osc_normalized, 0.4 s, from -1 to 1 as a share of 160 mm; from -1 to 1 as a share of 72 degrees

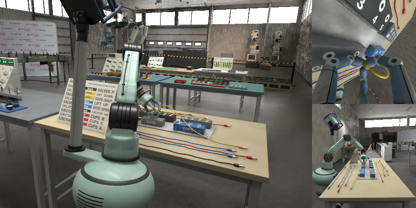R 458 55 88, 1 -75 -66, -3 -66 75, 12, tips 0 -13 132, 13 5 133, -14 6 133. Base. Camera -807 -483 510, 89 39 -25, 41 -91 3

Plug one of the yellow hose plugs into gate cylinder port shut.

[0.008, -0.044, -0.024, 0.068, -0.040, -0.004, 1.00, 0.000, 0.000, 0.000, 0.000, 0.000, 0.000, 0.000, 0.000, 0.000, 0.000, 0.000, 0.000]
